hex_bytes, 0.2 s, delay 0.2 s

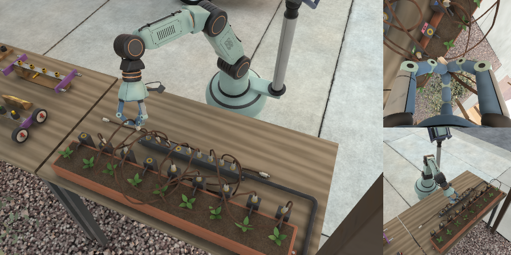R -210 778 668, -1 87 -49, -30 -47 -83, 3, tips 0 -9 130, 9 3 133, -10 3 133. Base. Camera 1908, -3 77 64, 100 3 0

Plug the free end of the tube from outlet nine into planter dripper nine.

7F27909E287085B7D6FFF800800800800800800800800800800800800
